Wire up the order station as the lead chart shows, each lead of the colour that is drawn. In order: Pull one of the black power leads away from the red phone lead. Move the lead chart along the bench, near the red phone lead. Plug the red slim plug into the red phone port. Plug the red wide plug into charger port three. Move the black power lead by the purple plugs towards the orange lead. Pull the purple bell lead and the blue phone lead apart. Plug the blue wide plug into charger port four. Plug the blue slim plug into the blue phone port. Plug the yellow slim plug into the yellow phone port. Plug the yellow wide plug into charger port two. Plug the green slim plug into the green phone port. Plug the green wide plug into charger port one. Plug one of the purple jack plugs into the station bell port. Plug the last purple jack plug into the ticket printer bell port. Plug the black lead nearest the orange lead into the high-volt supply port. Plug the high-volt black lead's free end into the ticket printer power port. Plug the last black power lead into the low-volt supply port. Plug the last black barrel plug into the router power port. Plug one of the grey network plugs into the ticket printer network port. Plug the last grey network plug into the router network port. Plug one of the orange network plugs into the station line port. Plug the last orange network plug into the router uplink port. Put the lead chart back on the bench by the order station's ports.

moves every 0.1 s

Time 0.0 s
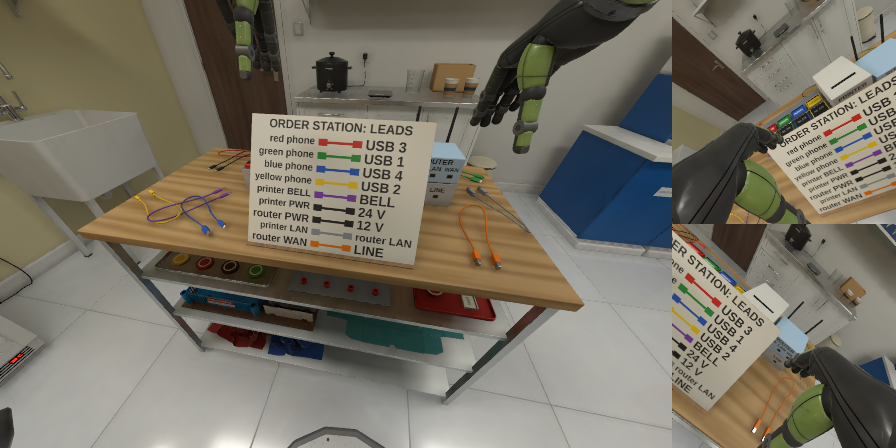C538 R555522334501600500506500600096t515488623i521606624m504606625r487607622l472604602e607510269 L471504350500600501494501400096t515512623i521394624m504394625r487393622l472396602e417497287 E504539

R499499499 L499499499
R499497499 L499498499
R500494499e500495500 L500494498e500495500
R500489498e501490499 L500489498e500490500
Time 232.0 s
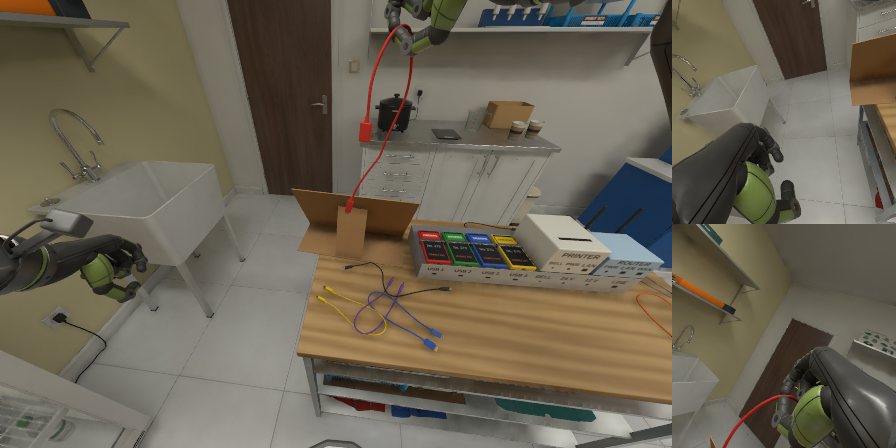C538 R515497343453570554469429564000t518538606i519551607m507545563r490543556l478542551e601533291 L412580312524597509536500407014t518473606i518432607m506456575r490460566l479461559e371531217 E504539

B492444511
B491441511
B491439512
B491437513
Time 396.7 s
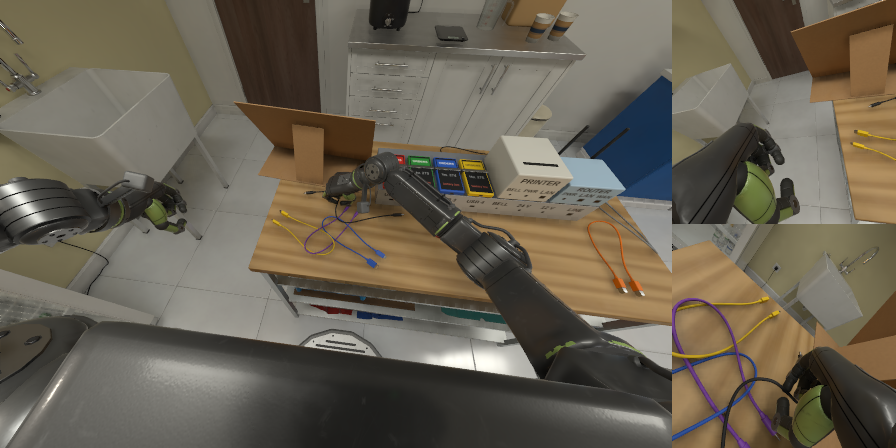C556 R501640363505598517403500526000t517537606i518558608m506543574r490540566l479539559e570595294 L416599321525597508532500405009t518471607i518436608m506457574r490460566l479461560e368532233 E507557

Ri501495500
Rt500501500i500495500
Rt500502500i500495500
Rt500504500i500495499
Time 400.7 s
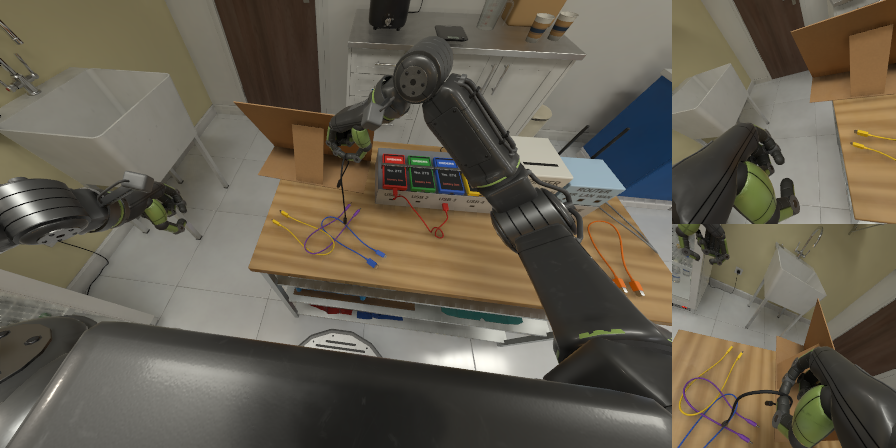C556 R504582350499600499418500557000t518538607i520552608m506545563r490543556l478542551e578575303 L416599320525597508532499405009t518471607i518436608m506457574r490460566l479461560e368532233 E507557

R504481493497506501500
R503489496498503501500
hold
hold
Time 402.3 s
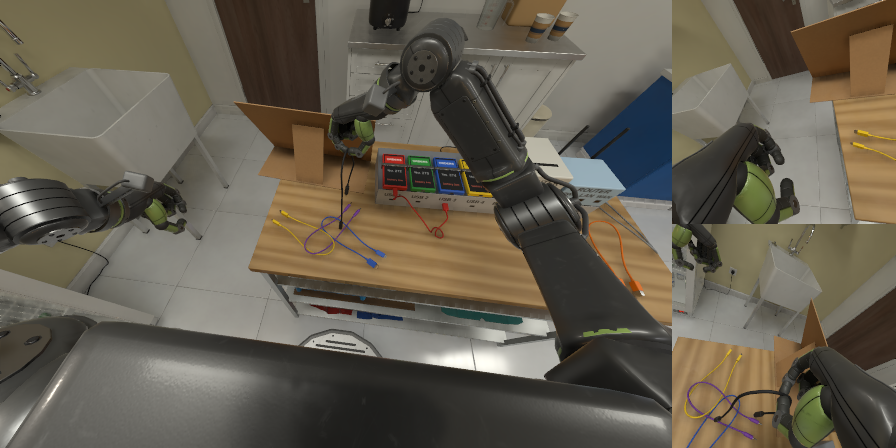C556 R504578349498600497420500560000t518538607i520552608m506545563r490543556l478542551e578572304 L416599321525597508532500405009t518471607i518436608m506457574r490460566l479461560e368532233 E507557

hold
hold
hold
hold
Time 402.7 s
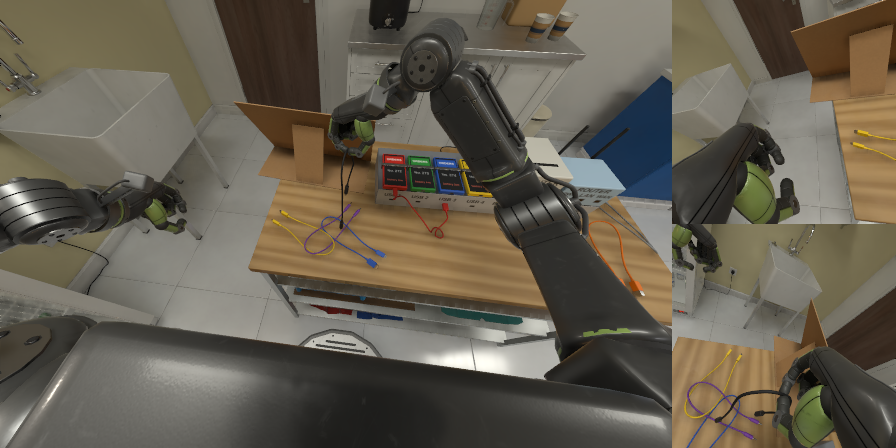C556 R504578349498600497420500560000t518538607i520552608m506545563r490543556l478542551e578572304 L416599321525597508532500405009t518471607i518436608m506457574r490460566l479461560e368532233 E507557

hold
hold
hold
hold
R508498494500504500500
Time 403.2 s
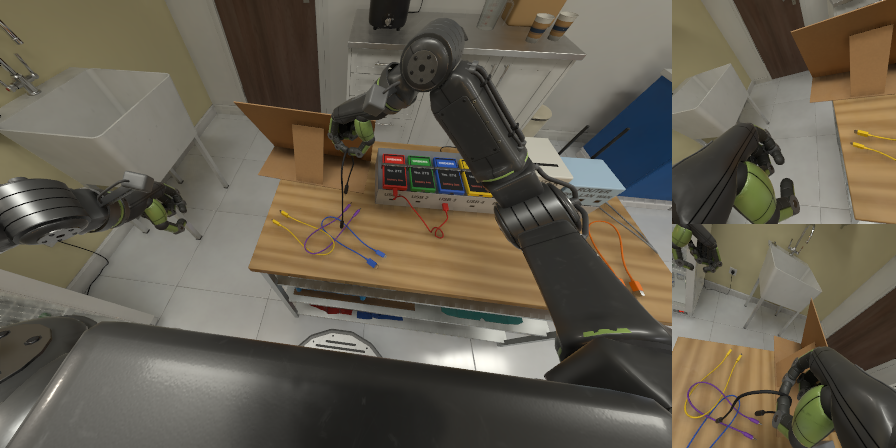C556 R505578348498600497421500561000t518538607i520552608m506545563r490543556l478542551e578572304 L416599320525597508532499405009t518471607i518436608m506457574r490460566l479461560e368532233 E507557

R516498488500509500500
R524498483500513501500
R530497479500516501500
R533497477499519501500
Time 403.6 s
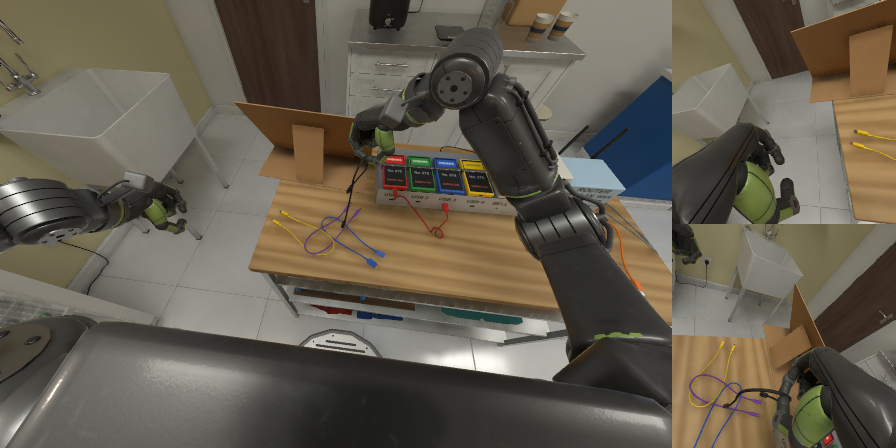C556 R515578341496600498435499576000t518538607i520552608m506545563r490543556l478542551e587575299 L416599320525597508532500405009t518471607i518436608m506457574r490460566l479461560e368532233 E507557

R535497476499520501500
R536497475499520501500
R535497475499520501500e529495481
R535498475498520501500e535485478
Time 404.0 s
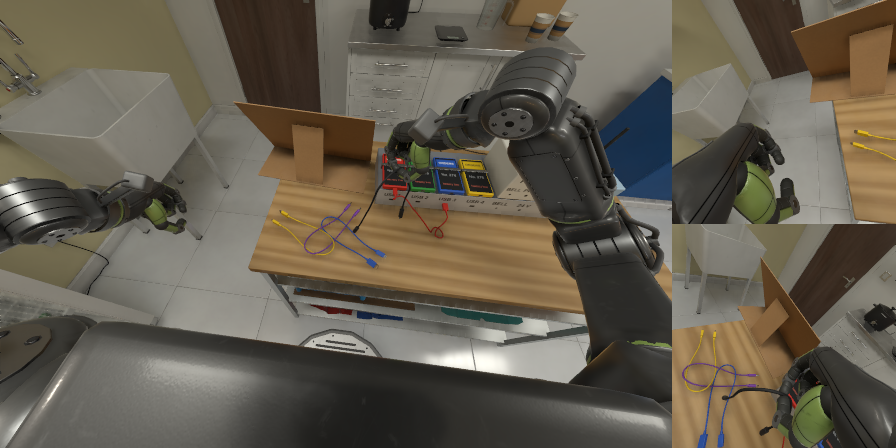C556 R530577331493600499462498592000t518538607i520552608m506545563r490543556l478542551e599576291 L415599321525597508532500405009t518471607i518436608m506457574r490460566l479461560e368532233 E507557

R536498476498520500500e537479476
R537499478499520500500e535481473
R538499479499520501500e532481470
R539501481499520501500e529485467
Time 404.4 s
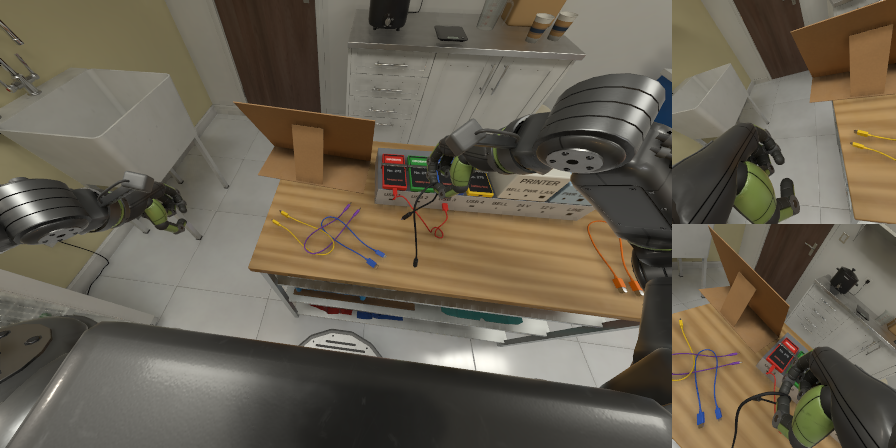C556 R546577322491600500491499600000t518538607i520552608m506545563r490543556l478542551e615567279 L415599321525597508532499405009t518471607i518436608m506457574r490460566l479461560e368532233 E507557

R540503483499520500500
R541504485499520500500
R542506488499520500500
R543507490500520500500
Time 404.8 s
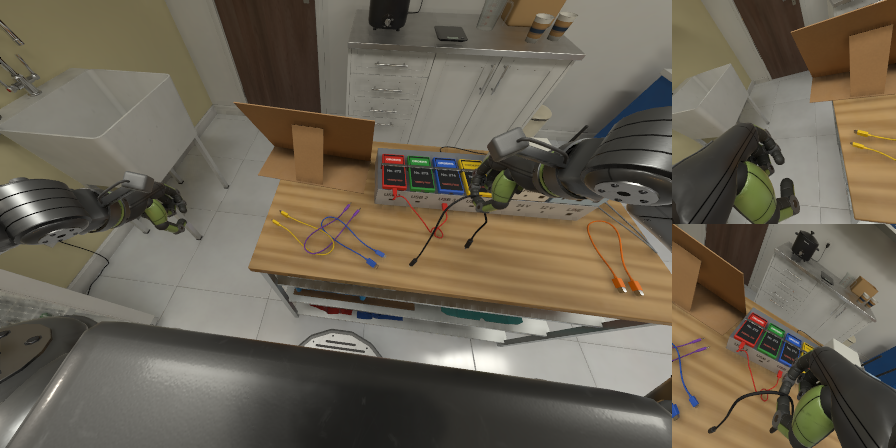C556 R564580317491600502522500598000t518538607i520552608m506545563r490543556l478542551e625564263 L415600321525597508532500405009t518471607i518436608m506457574r490460566l479461560e367532233 E507557

R543508491500520500500
R543508491500520500500
R543508492500520499500
R543509492499519499500
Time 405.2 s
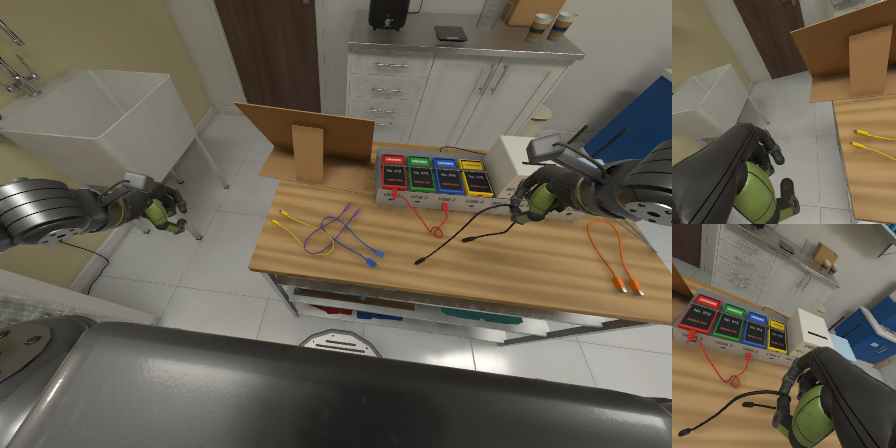C556 R583583313492600505550500587000t518538607i520552608m506545563r490543556l478542551e631558246 L415599321525597508532500405009t518471607i518436608m506457574r490460566l479461560e367532233 E507557

R542510492500519500500
R540513492500518500500
R538516493500516500500
R535520494500514499500
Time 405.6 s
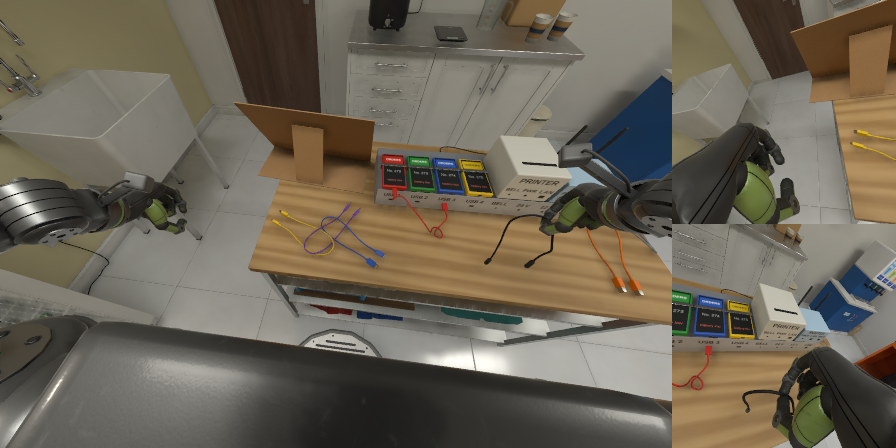C556 R600590311493600506570500571000t518538607i520552608m506545563r490543556l478542551e633548231 L415599321525597508532500405009t518471607i518436608m506457574r490460566l479461560e367532233 E507557

R531524495500512499500
R529527496500510500500
R527529496500508500500
R526529496500508500500
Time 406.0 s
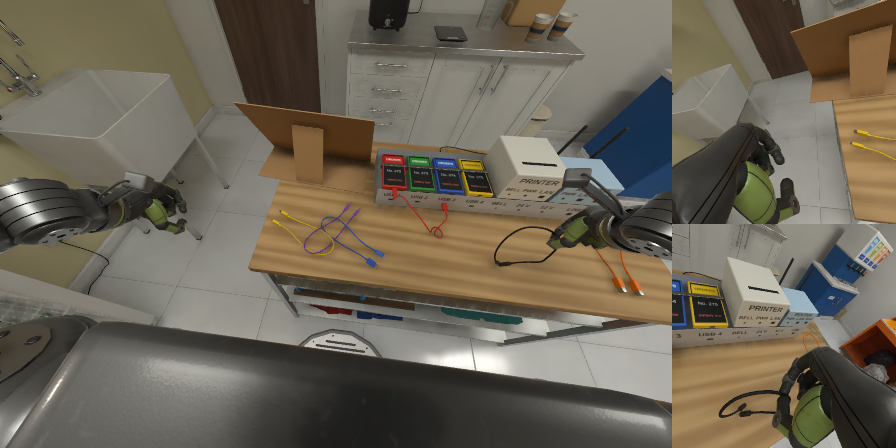C556 R613602309495600507580500560000t518538607i520552608m506545563r490543556l478542551e632542224 L415599321525597508532500405009t518471607i518436608m506457574r490460566l479461560e367532233 E507557

R526529497500508500500
R526529496500508500500
R526529496500508499500
R527529496500508499500
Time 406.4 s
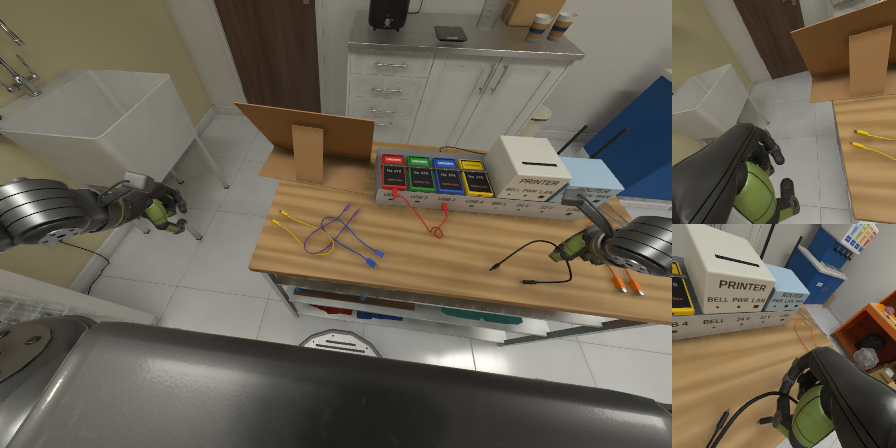C556 R624615307496600507586500550000t518538607i520552608m506545563r490543556l478542551e632542224 L415599321525597508532500405009t518471607i518436608m506457574r490460566l479461560e367532233 E507557

R526529496500508500500
R526529497500508500500
R526529497500508500500
R525530496500508500500
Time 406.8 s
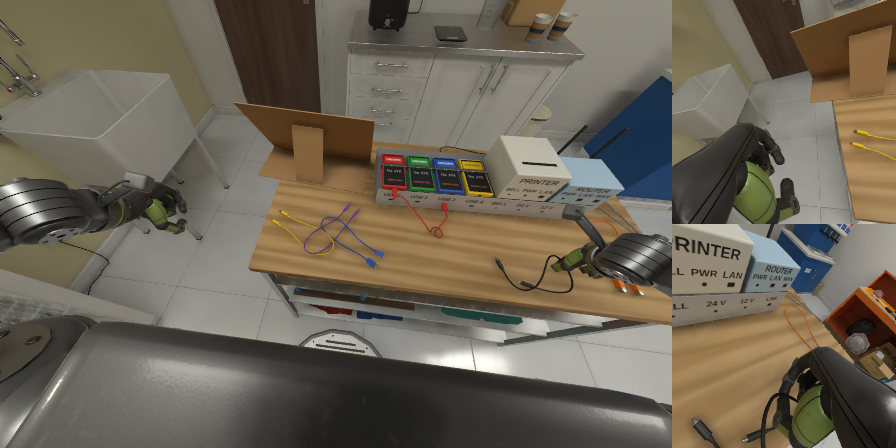C556 R636628306496600508592501540000t518538607i520552608m506545563r490543556l478542551e633545226 L415599321525597508532500405009t518471607i518436608m506457574r490460566l479461560e367532233 E507557

R525528496501508499500
R522525496501507499500
R518520498501505500500
R514516498501503500500
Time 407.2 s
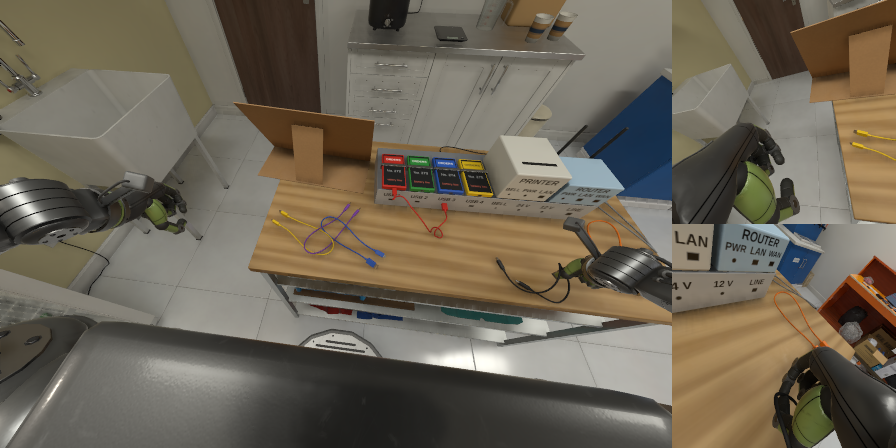C556 R645639305497600509595500531000t518538607i520552608m506545563r490543556l478542551e633550228 L415599321524597508532500405009t518471607i518436608m506457574r490460566l479461560e367532233 E507557

R510513498502503500500
R509511498503503500500
R509511499503502501500
R509511498502501501500
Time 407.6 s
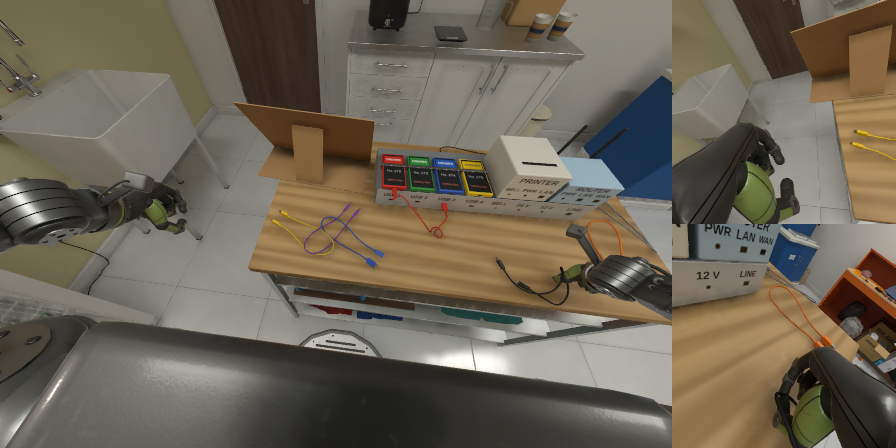C556 R649644304496599513596500528000t518538607i520552608m506545563r490543556l478542551e633553229 L415599321525597508532500405009t518471607i518436608m506457574r490460566l479461560e367532233 E507557

R509511498502502501500
R509510499503502500500
R508509499503501500500
R504505499
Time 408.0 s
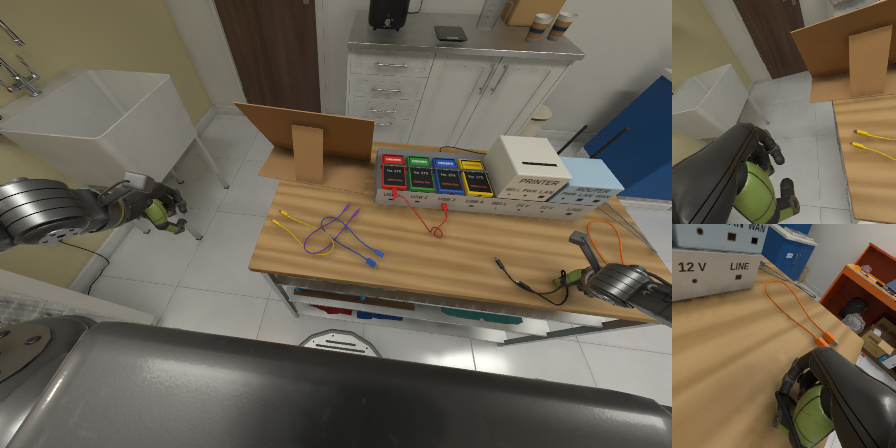C556 R653649304495599517596500526000t518538607i520552608m506545563r490543556l478542551e632555229 L415599321524597508532500405009t518471607i518436608m506457574r490460566l479461560e367532233 E507557

R501501499
hold
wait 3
R499499501
R498500502
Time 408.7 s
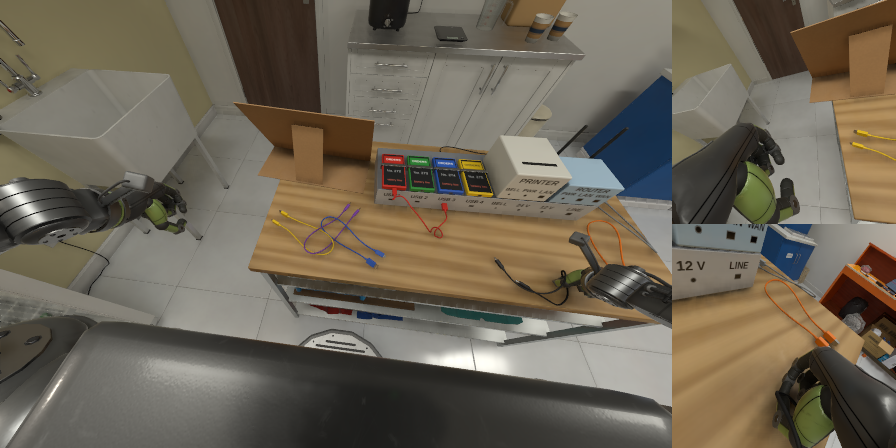C556 R653649304495599517596500526000t518538607i520552608m506545563r490543556l478542551e632555230 L415599321524597508532500405009t518471607i518436608m506457574r490460566l479461560e367532233 E507557

hold
hold
hold
hold
R501499504
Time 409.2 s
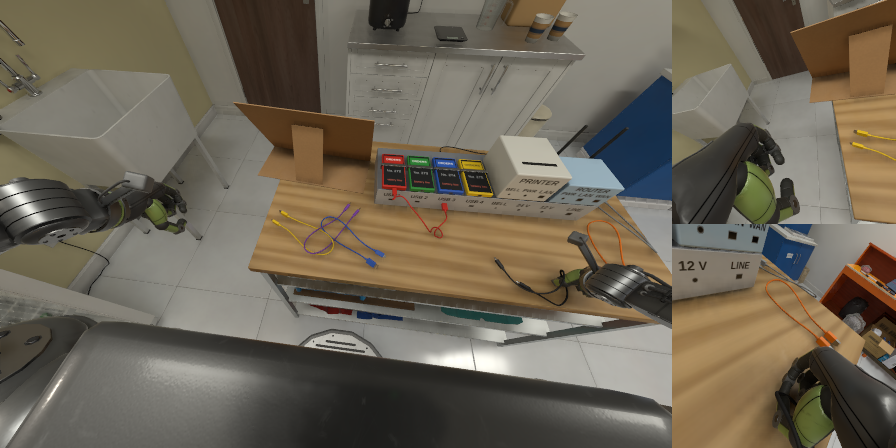C556 R652649304495599517596500526000t518538607i520552608m506545563r490543556l478542551e632555230 L415599321524597508532500405009t518471607i518436608m506457574r490460566l479461560e367532233 E507557

R503499508
R504499510
R503499510
R503500510
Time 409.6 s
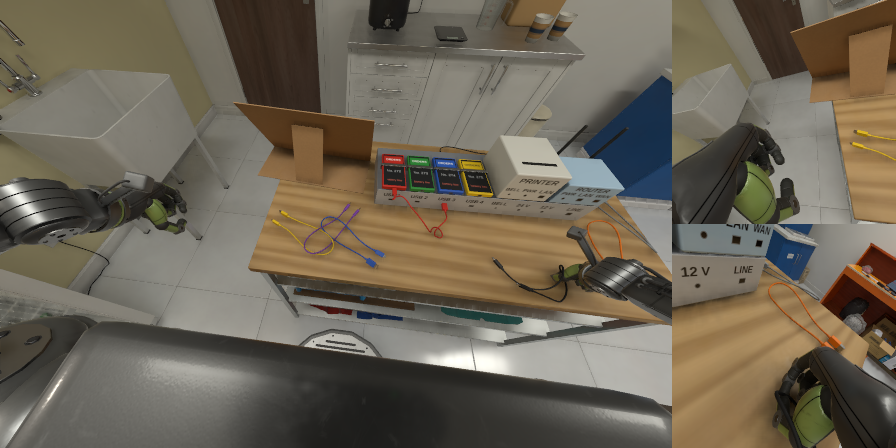C556 R654649308495599517596500526000t518538607i520552608m506545563r490543556l478542551e632558231 L415599321524597508532500405009t518471607i518436608m506457574r490460566l479461560e367532233 E507557

R503499508i501491494
R503498505t501506496i500496496m500499503r500499502l500499501
R502496502t500501498i499502498m500498507r500499504l501499503
R503495501t499485500i498518500m500499509r500496507l501498507
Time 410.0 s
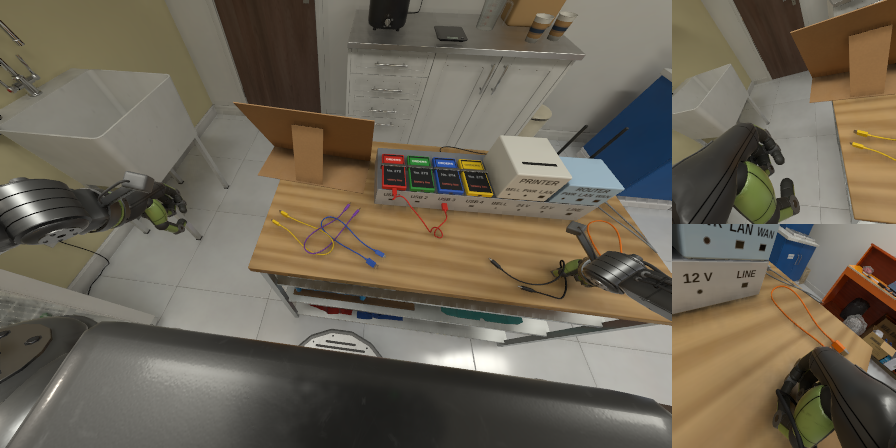C556 R655649311495599516596500526000t517539606i519553607m506544566r490542558l478541552e632560233 L415599321524597508532500405009t518471607i518436608m506457574r490460566l479461560e367532233 E507557

R504494501t500490501i499509501m500500507r500498507l500499504
R504494501t499485501i498517501m500500505r500499505
R503494501t498484506i497520507r500501503l500500502
R502496500t496483509i497518508r500500502
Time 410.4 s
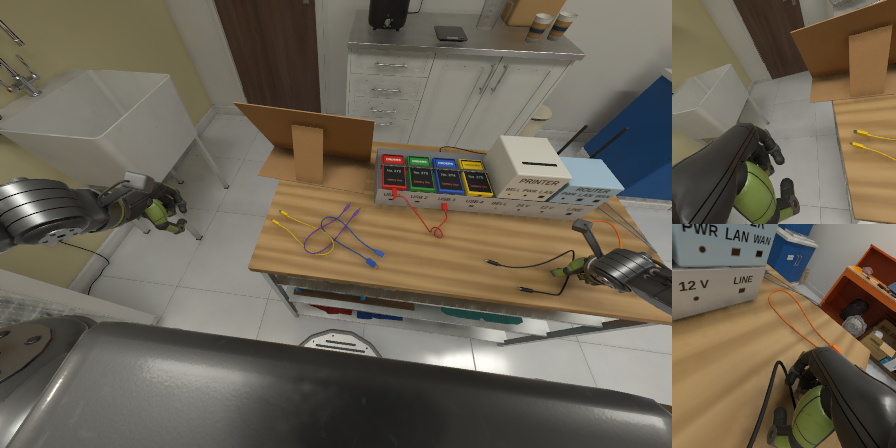C556 R657647311495599517596500526022t516521608i516573610m506543574r490540565l478540557e632559232 L415599321524597508532500405009t518471607i518436608m506457574r490460566l479461560e367532233 E507557

Ri499511506
Ri500503502
Rl501499501
Rt501499500
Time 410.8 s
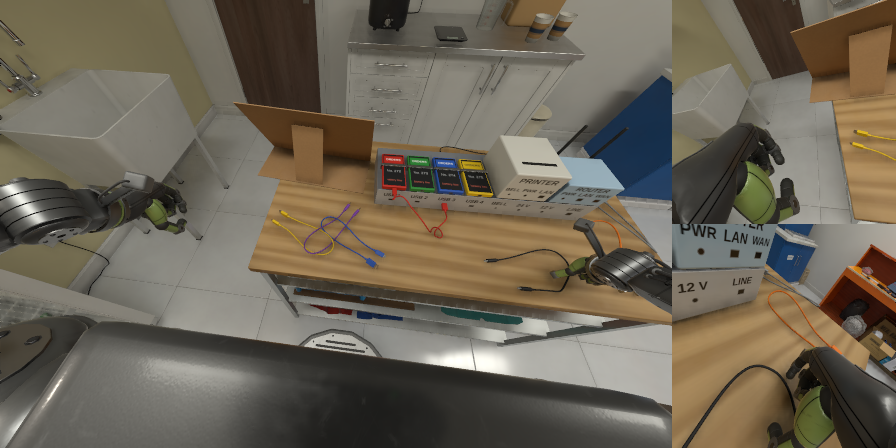C556 R657647311495599517596500526039t513510615i515584616m506543574r490540566l478540559e632559232 L415599321524597508532500405009t518471607i518436608m506457574r490460566l479461560e367532233 E507557

Rt502500500
R499497500 L501500500500501500500
R499488500t501500500 L505502501499504502500
R500478500 L509504503497507504500
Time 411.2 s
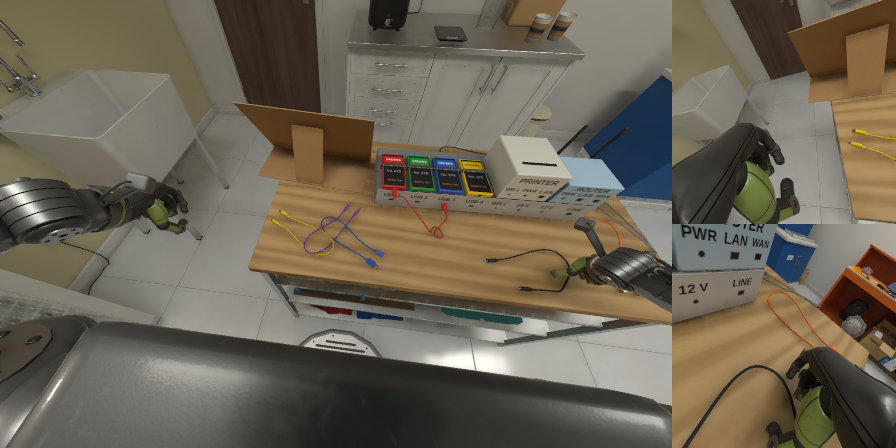C556 R657645311496599517596500526039t515510615i515584616m506543574r490540566l479539559e632557232 L416600321524597507530499405009t518471607i518436608m506457574r490460566l479461560e367533235 E507557

R498472501 L513507505495511507500
R494469501t500503496i500495493 L517509507494514508500
R485469504499498501500t502512491i502488491 L520510507493516509500
R475471507498496502500i502489493 L522511507493518509500
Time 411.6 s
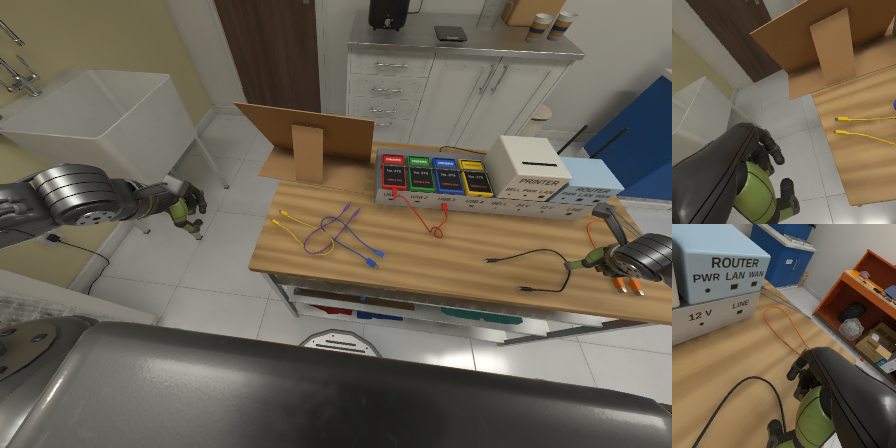C556 R654632312495599516596500527031t516514611i516578610m506543574r490540566l479539559e633551229 L423604323512599494511493401009t518471607i518436608m506457574r490460566l479461560e365541248 E507557

R465474509498495503500t501509495i501490498 L523511508493519509500
R457477511497495504500t501507498 L523511508492520508500
R453480511497494504500t501508500i501495500 L522511507492521507500
R452483512497493504500t500501500i500499499 L522511506493521506500
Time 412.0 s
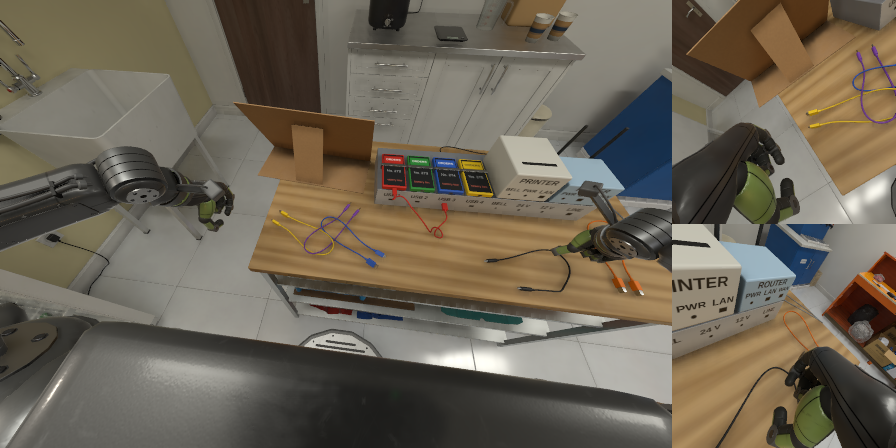C556 R636622316489599512594506534015t517526606i517568608m506543574r490540566l479539559e633551230 L433609326496598481482481403009t518471607i518436608m506457574r490460566l479461560e368553265 E507557

R452486512497493503500t500499499i501495498m500500499r500500499l500500499 L522511506493521505500
R450489512498493503500t500500499i500497500m500500501r500501500l500500501 L521511506493521504500
R450493512498492502500t500503500m500500501e497521522 L520510505493522503500
R450497511498492502500t500501501i500500501l500500501e495522526 L520510505494522502500
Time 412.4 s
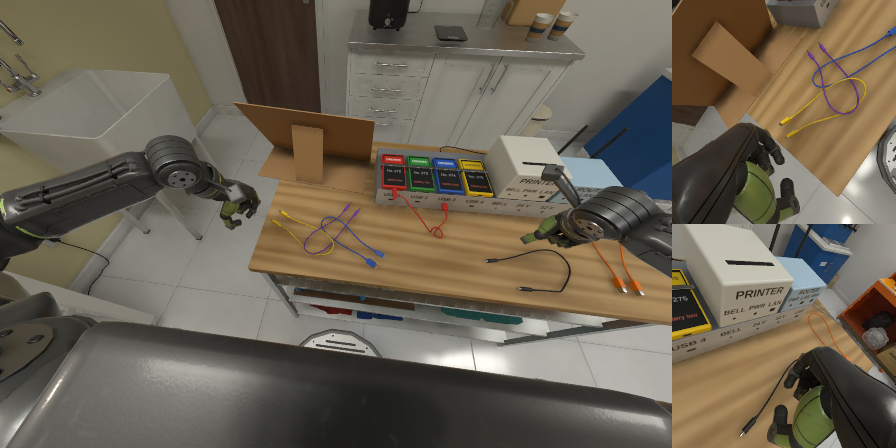C556 R615618321485599507589511544012t517527606i518564608m506543574r490541566l479539560e632559237 L441614329483595474454469417009t518471607i518436608m506457574r490460566l479461560e374563278 E507557

R449498511498492502500t500503499i500496498m500500499r500500499l500500499 L520510505494522500500e516510524
R449499511499492502500t500502500i500500499m500501500r500499500l500500499 L519510504494522500500
R449499512499491501500t500503499i500498499m500500499r500500499 L518509504495522499500
R449499512500491501500t500500501i499502501m500500501r500500501 L518509504495522498500
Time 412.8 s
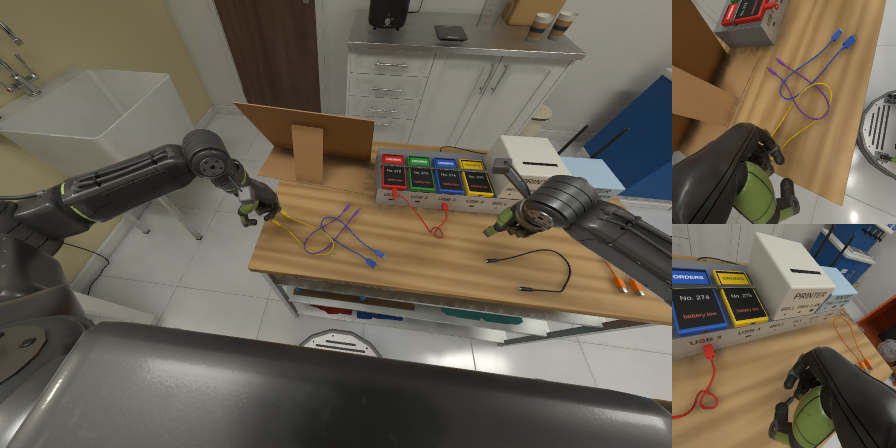C556 R593618326482598502583514555009t517530606i518563607m506544574r490540566l479539559e627570250 L450619331473593473430462440009t518471607i518436608m506457574r490460566l479461560e381567288 E507557

R449499511500491501500i500501501 L518508504495522497500
R448499511500491501500 L518509503495522497500
R449499511501491500500 L517509503496522496500
R450499511502492500500e474515535 L516508503496522495500
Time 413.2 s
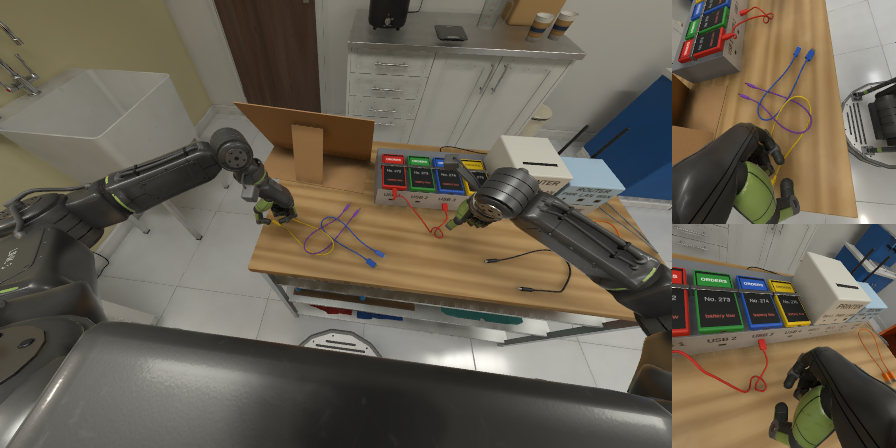C556 R570617331481598501574514565009t517529607i518564608m507543575r490540567l479539559e618580265 L458623333469592476413463469009t518471607i518436608m506457574r490460566l479461560e389572295 E507557

R449499511502491500500e473512534 L516508503496522494500
R449499511502491499500r500500499e470512533 L517508503496521493500
R449502510502491499500e468512531 L516508503496521493500
R449505510503491499500e467511528 L515508503497522492500
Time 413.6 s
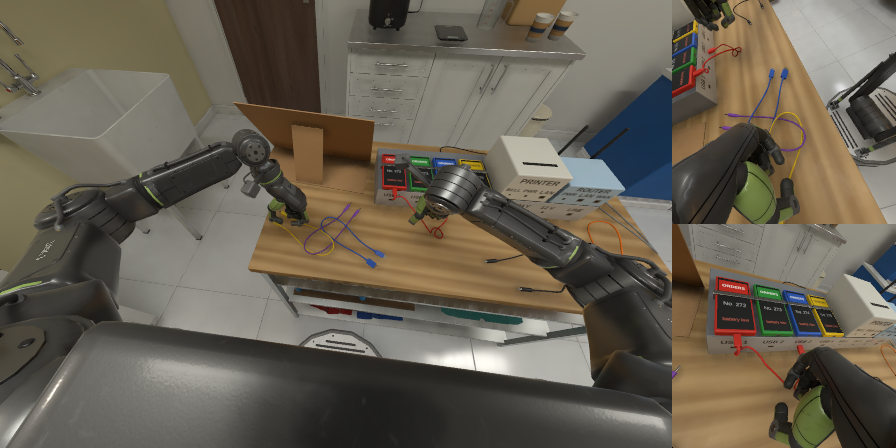C556 R548618336482598501565511575009t517529607i518564608m507543575r490540566l479539559e605585279 L465627335471594481404470502009t518471607i518436608m506457574r490460566l479461560e397576301 E507557

R451509510504491499500e466511524 L515508503497521491500
R451513510504492499500e466511520 L515507503497521490500
R453517510504492500500e466511516 L515508503498520490500
R455520510504492499500e467511513 L515508503498520490500
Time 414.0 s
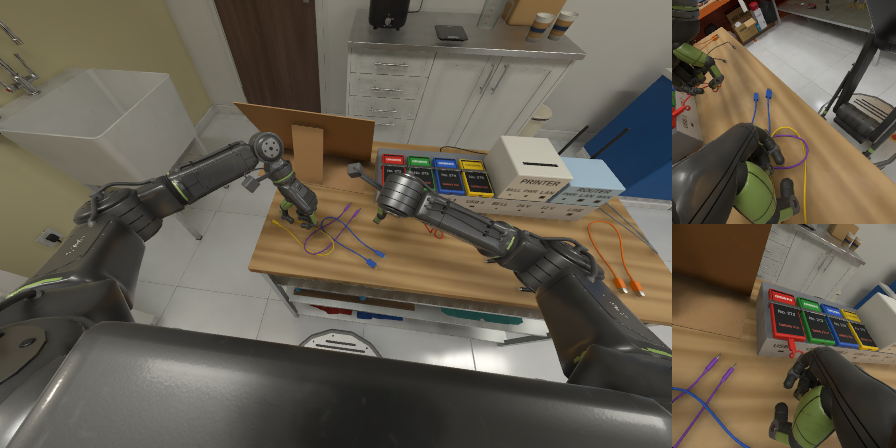C556 R527624341484599504555506583009t517529607i518564608m507543575r490540566l479539559e590590288 L472631337479597485407485533009t518471607i518436608m506457574r490460566l479461560e405579305 E507557

R457523508504493499500e468511511 L514511503497519491500
R461524507504494500500e471510507 L512513503498517491500
R472525505503495500500 L510515501499514493500
R483525503502497500500 L507516501499510495500
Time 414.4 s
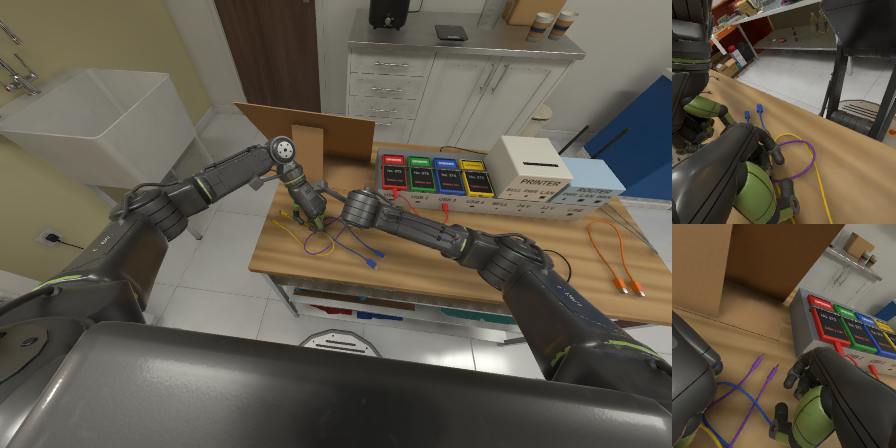C556 R510635344485599507547501588009t517529607i518564608m507543575r490540566l479539559e577594291 L478637338488598486417498556009t518471607i518436608m506457574r490460566l479461560e414583308 E507557

R492523501 L504517500499505497500
R499517499501500500500 L502514499
R501509498 L501507499
R501502499
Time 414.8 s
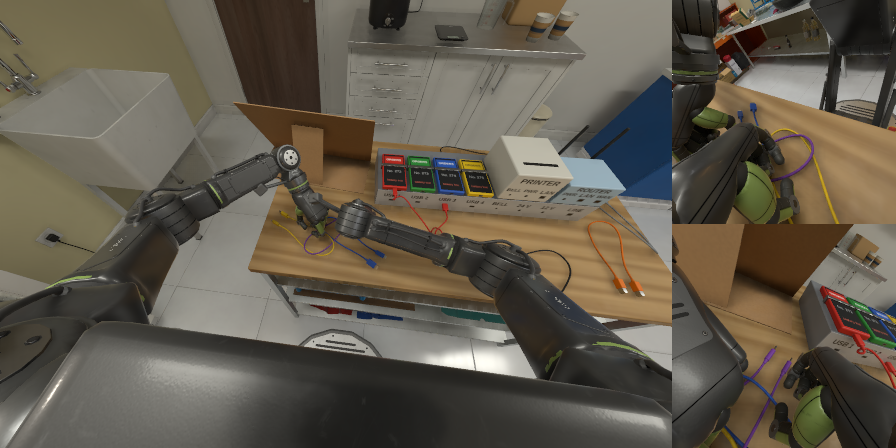C556 R508643345485599508546500589009t517529607i518564608m507543575r490540566l479539559e575597290 L478643339490598486420501560009t518471607i518436608m506457574r490460566l479461560e417586308 E507557

hold
L500499499
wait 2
L500499498
R501499498
L501498498
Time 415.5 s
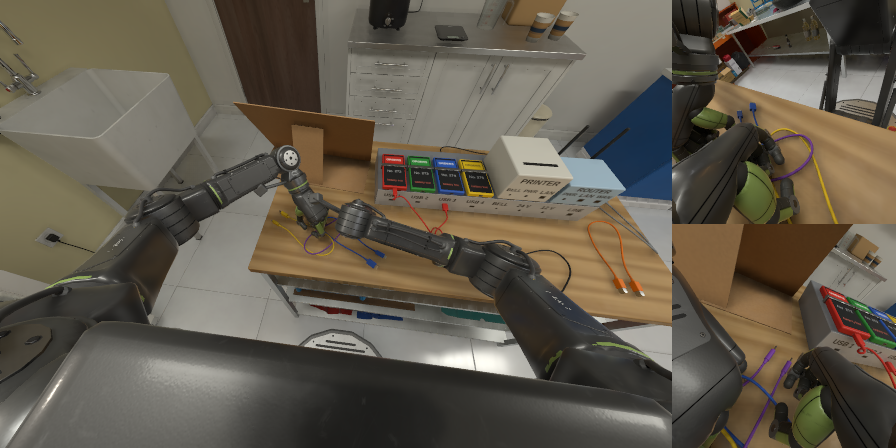C556 R508643345485599508546500589009t517529607i518564608m507543575r490540566l479539559e575597290 L478643339490598486420500560009t518471607i518436608m506457574r490460566l479461560e417586308 E507557

L501498498
R501499499
hold
L502503498
L504509496
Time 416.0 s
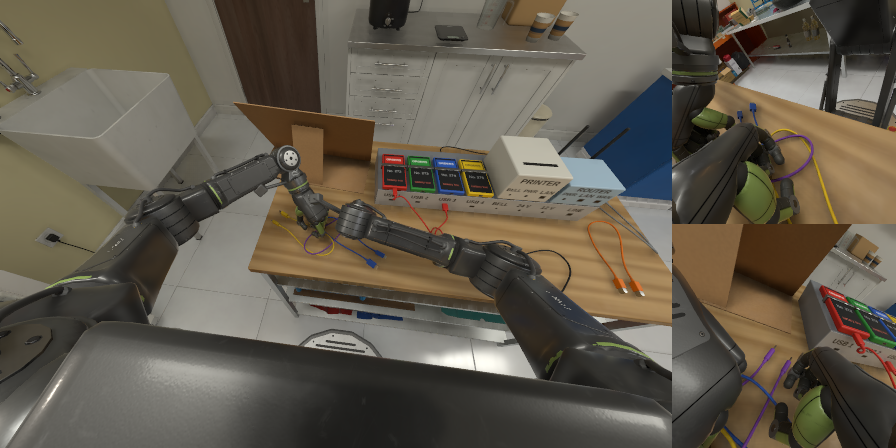C556 R508643345485599508546500589009t517529607i518564608m507543575r490540566l479539559e575598289 L479644338490598486420500560009t518471607i518436608m506457574r490460566l479461560e417586308 E507557

L505513495
L503513497
L502511498
L501510498
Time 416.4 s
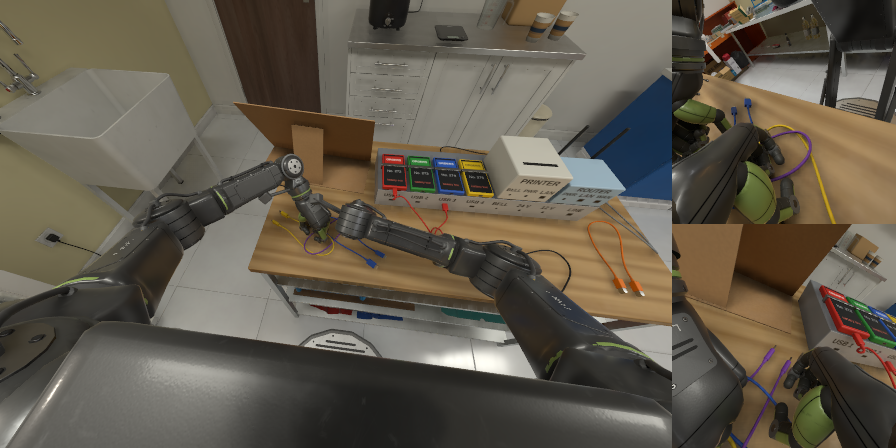C556 R508643345485599508546500589009t517529607i518564608m507543575r490540566l479539559e575598289 L480649337490598486420500560009t518471607i518436608m506457574r490460566l479461560e419588307 E507557

L500507499
L500506498
Lt499501501i499499501
hold
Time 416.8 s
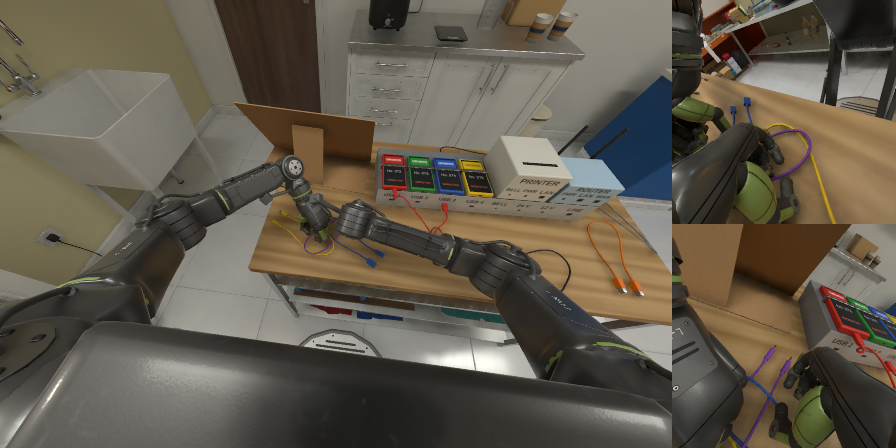C556 R508643345485599508546500589009t517529607i518564608m507543575r490540566l479539559e575598290 L480650338490599486420500560009t518470605i518436607m506457574r490460566l479461560e420589307 E507557

Lt498501502
Lt499496501i500504501
L500504498
hold
Lt499497501i500504501
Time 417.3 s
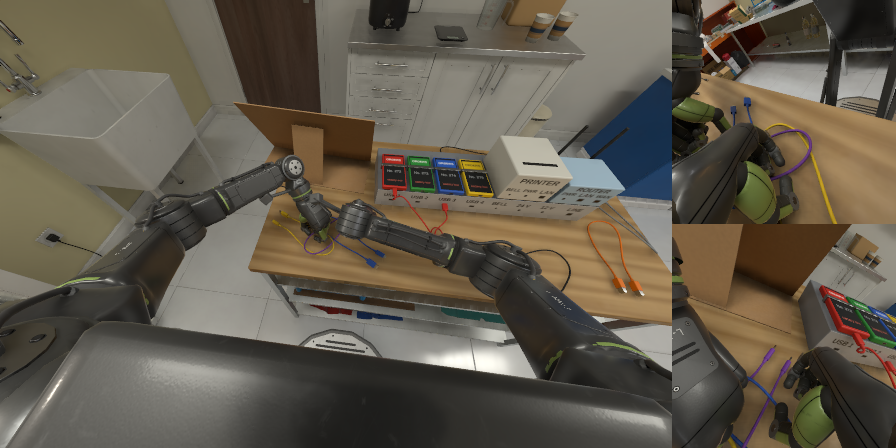C556 R508643345485599508546500589009t517529607i518564608m507543575r490540566l479539559e575598290 L480650338490599486420500560004t518467605i518439607m506457574r490460566l479461560e420589307 E507557

Li500504501
Lt499502501i500504501
Li500504501
L499504498t499503501i500504501
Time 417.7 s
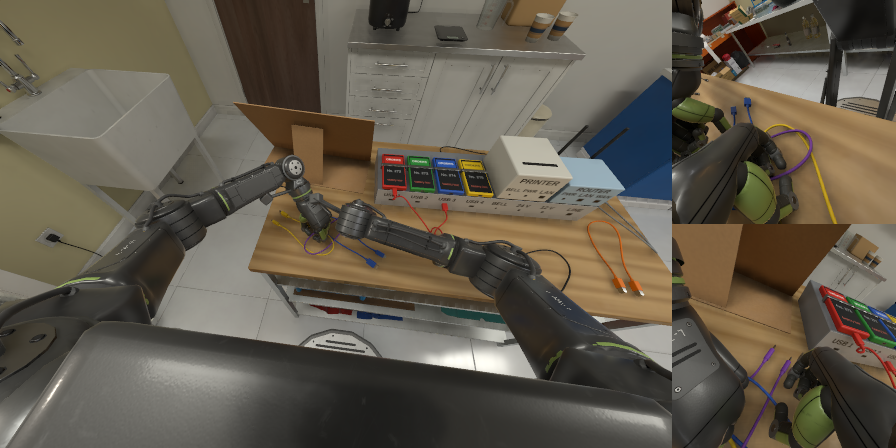C556 R508643345485599508546500589009t517529607i518564608m507543575r490540566l479539559e575598290 L480650338490599486420501560002t518468605i519444607m506457574r490460566l479461560e420589307 E507557

L499503499i500504501
L498502499i500504501
Li501504500
Li501504500
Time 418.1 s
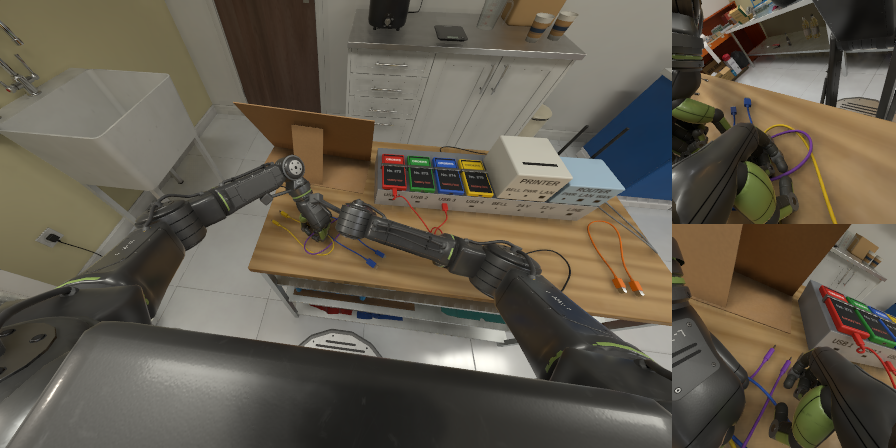C556 R508643345485599508546500589009t517529607i518564608m507543575r490540566l479539559e575598290 L480650338490599486420500560000t518468605i519449607m506457574r490460566l479461560e420589307 E507557

Lt500502501i501504500
Lt500500501i500501500
Lt500495499i500503498m500500498r500500498l500500498
Lt501491498i501506496m500500497r500500497l501500497
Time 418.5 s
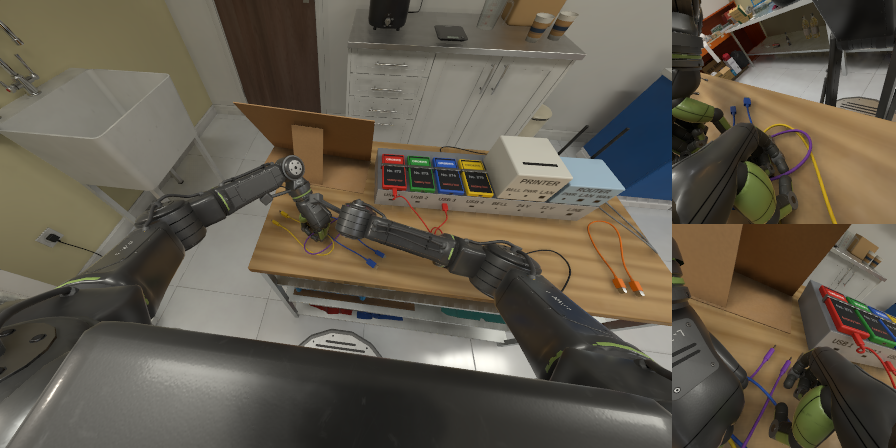C556 R508643345485599508546500589009t517529607i518564608m507543575r490540566l479539559e575598290 L480650338490598486420500560000t518466605i520451607m506457573r490460565l478461559e420589307 E507557

L499500499t501490497i502508495m500500497r500500497
L500496498i502508495m500500497r500500497l501499497
L500493498t501492497i502509495m500500497r500500497
L500491499t501491496m500500497r500500497l501500498
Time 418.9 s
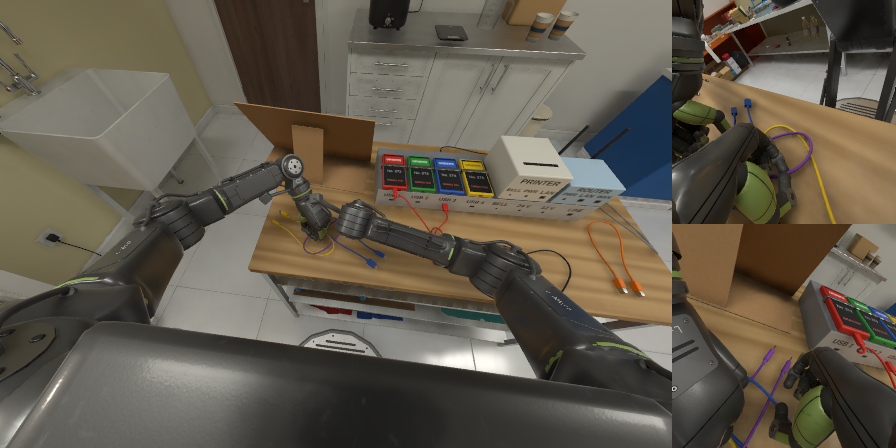C556 R508643345485599508546500589009t517529607i518564608m507543575r490540566l479539559e575598289 L480648337490598486420500560000t518464605i520452607m507457569r490460561l479460555e419588307 E507557

L500490499t500494498i501506496m500500497r500500497l500500498
L500490499t500496499i501504497m500500497l500500498
L500493499i501505497m500500497r500499497l500499498
L501496499m500500497
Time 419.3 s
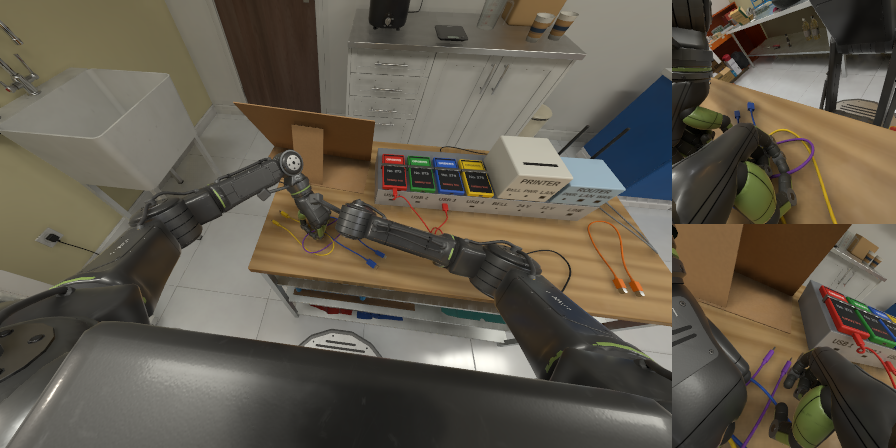C556 R508643345485599508546500589009t517529607i518564608m507543575r490540566l479539559e575598290 L480645337490598486420500560000t518464606i520452607m507456566r490459558l479460553e418587307 E507557

Lm500499498l500499499
Lr499499499l500499499
Lm500499499r499498499
L500499499
hold
R500502498
